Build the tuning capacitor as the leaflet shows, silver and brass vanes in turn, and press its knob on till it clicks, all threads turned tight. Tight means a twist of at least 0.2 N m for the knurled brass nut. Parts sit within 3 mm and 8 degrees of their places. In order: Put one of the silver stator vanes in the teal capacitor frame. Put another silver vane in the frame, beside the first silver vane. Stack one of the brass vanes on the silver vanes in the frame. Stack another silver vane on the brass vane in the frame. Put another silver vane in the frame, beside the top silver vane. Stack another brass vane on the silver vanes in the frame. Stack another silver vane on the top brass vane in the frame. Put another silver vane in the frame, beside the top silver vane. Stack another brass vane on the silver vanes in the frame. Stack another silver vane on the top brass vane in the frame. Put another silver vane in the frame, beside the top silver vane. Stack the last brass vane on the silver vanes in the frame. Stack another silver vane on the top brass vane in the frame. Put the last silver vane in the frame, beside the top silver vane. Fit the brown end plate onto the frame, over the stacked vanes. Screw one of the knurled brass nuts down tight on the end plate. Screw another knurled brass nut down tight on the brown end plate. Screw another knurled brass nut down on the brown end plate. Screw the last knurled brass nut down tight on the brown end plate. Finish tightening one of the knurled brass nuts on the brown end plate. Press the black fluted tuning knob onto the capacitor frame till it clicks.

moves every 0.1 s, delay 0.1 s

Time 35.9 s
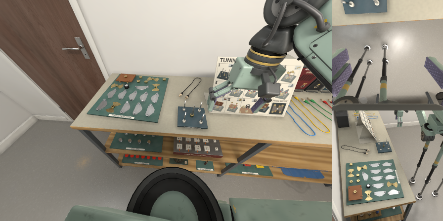C548 R553563309500600500599500484120e587545237

hold
B502502501
B507508502
B514516505
B520524507
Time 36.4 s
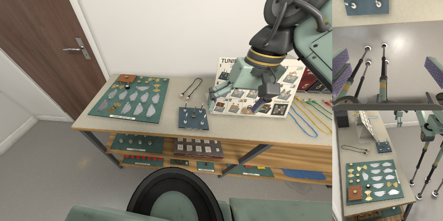C548 R553563309500600500599500484120e587545238

B526530509
B530535510
B533538511
B532538511
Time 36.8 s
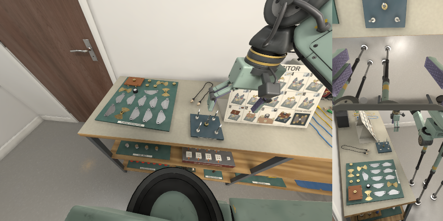C548 R553563309500600500599500484120e587545237

B531536511
B529534510
B525529509
B520523507
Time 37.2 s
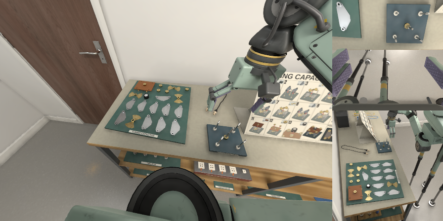C548 R553563309500600500599500484120e588545237

B515517505
B508509503
hold
hold
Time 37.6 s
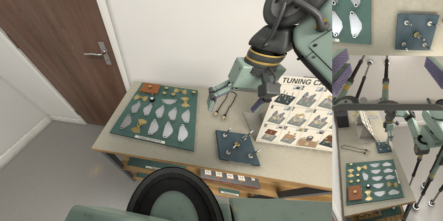C548 R553563309500600500599500484120e587545237

hold
hold
hold
hold
R496507506500507500488e496490496
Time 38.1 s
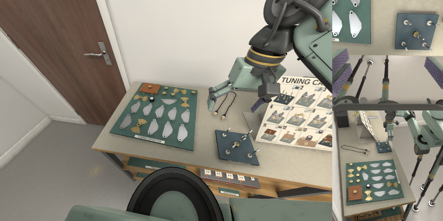C548 R553563309500600500599500484120e587545237

R492515514500516500500e493484498
R489521520500523500500e494485504
R487526524500528500500e498492514
R485530528501533500500e502501524
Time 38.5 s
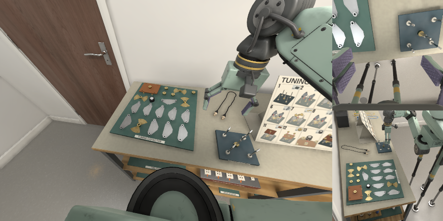C548 R549570316500600499591499458108e585539240

R482534532501537500500e502503531
R480537535501539500500e498497532
R480538535501540500500e499503536
R481536533501539500500e503515539
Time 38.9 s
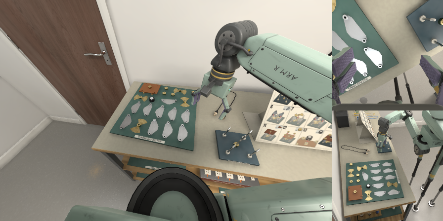C548 R542586329501600499555499417108e585539255

R482534532501537501500e502518538
R484530528501533501500e498512532
R485527525501529500500e499517530
R489525519502525500500e500517523
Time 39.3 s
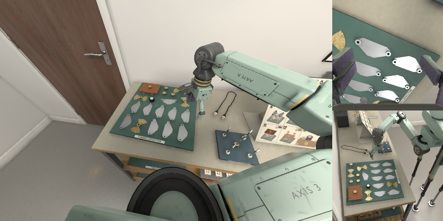C548 R535599342500600499506499400108e585546270

R491524515501521500500
R495520508501513500500
R498517504501507500500
R500510501
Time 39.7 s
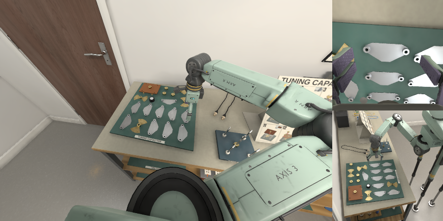C548 R532610348500600500479500402108e585550275

hold
hold
hold
R500509499
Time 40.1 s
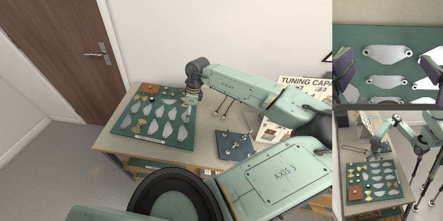C548 R531611348500600500478500402108e585550275

R500517499
R500519500
R500515500
R500508499
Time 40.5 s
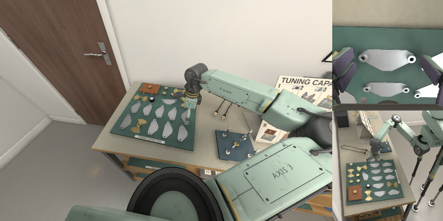C548 R531618348500600500478500402108e586553276

R500502500
hold
hold
R500500500500500500480
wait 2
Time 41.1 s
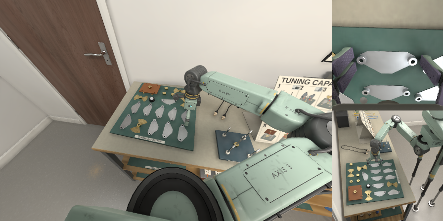C548 R531619348500600500478500402105e586553276

hold
hold
hold
hold
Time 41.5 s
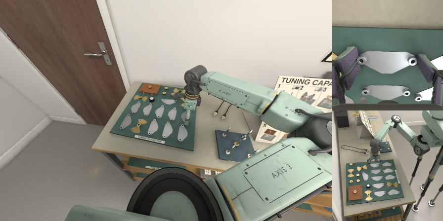C548 R531619348500600500478500402097e586553276

R500500500
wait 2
R500489500
R501477499
R506467496
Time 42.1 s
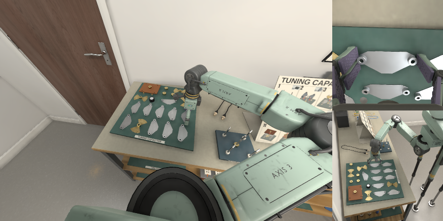C548 R531616348500600500478500402096e585551275

R512462491
R525467481500499500500
R538472472
R545477467499499501500
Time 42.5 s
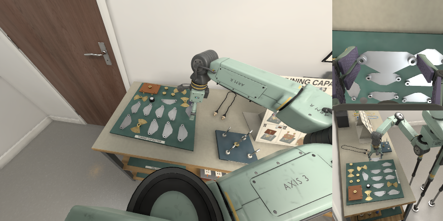C548 R539601342500600501479501402096e587547262

R548479464499499500500
R548483463499499500500
R549487463
R548492464499499499500
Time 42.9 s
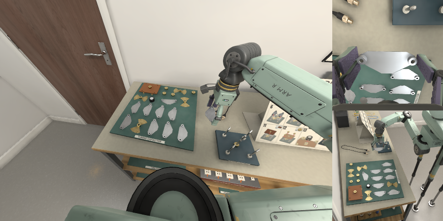C548 R560592326499600501480501402096e589550239

R547496465499499499500e491495455
R544499467e489493458
R540500470e492502467
R534502475500499500500e495508475
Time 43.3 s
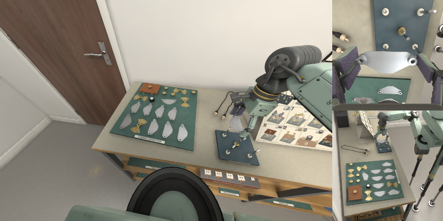C548 R579590311500600501481501402096e585550221

R528503479e493501479
R521507484e491492483
R514512490e494496488
R507513495
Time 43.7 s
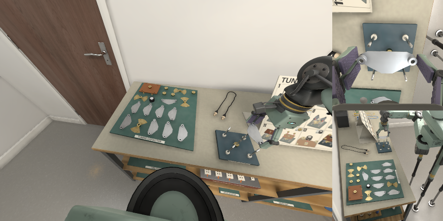C548 R590593302499600500482500402096e582550214

R503511498
hold
R500502500
R499500500
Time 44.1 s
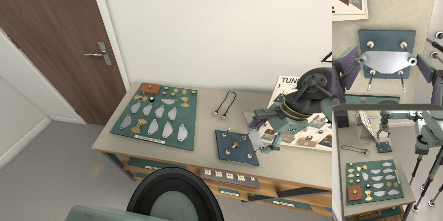C548 R591596301500600500482500402096e583551213

hold
hold
R500502501
R500503501500499500500
R499504501
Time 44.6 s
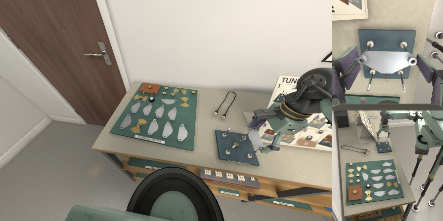C548 R591597302500600500482500402096e583551213

R499504500
R500505500
R501505500
hold
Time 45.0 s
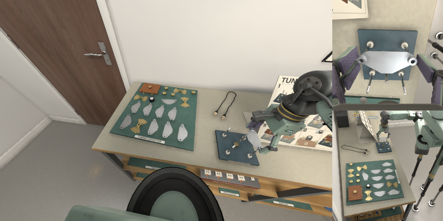C548 R591599302500600501483501401096e583552213

hold
hold
R499508500
R499516500
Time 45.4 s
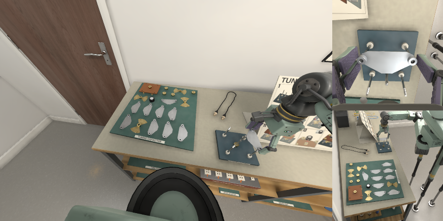C548 R591600302500600501483501401096e583553213

R500521500
R500523500
R500522500
R500519500
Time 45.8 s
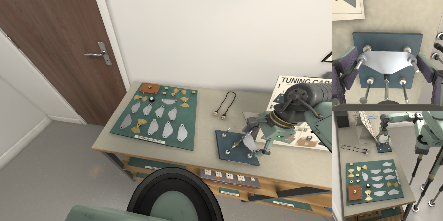C548 R591609302499600500483500401096e584558212

R500514500
R500509499
R500504500
hold
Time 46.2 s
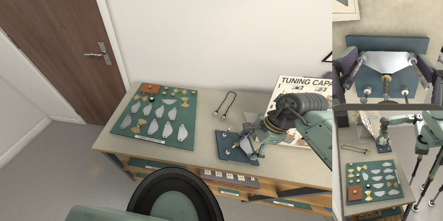C548 R591614302500600501483501401096e584560211

hold
R500501500500500500511
hold
hold
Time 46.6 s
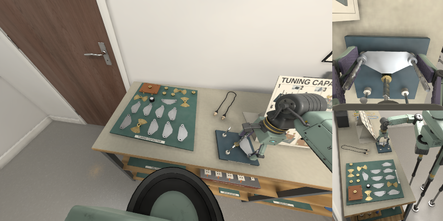C548 R591615302500600500483500401098e585560212

hold
hold
hold
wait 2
R500488500
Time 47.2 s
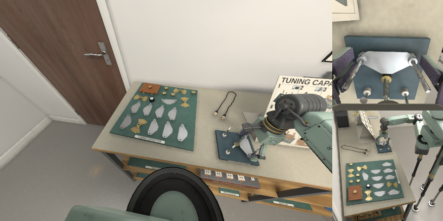C548 R591615302500600500483500401108e584560212

R500476500
R500466500
R498460501
R487457504
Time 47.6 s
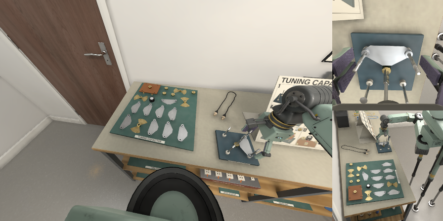C548 R591603302500600501483501401108e583553212

R473460507500501500500
R458477511e496477512
R446493515499501500500
R440503516499502500500
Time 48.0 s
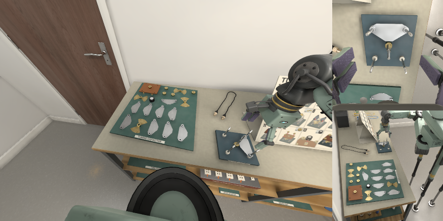C548 R577590306500600501482501402108e582544218

R440508516500502501500e507497528
R440512516500502501500e511504534
R443517516e509501538
R446519515500501501500e510507543
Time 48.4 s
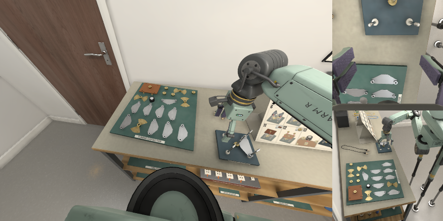C548 R551593313501600500479500402108e585542232

R450519513e508508544
R455519512501501501500e505507542
R461518510501502501500e503512542
R468517508e502513536
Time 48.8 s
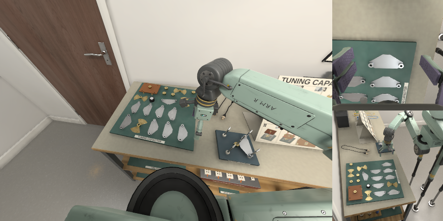C548 R530602319501600500478500403108e588545252

R475517507e498505528
R484517505
R491516502
R497509500
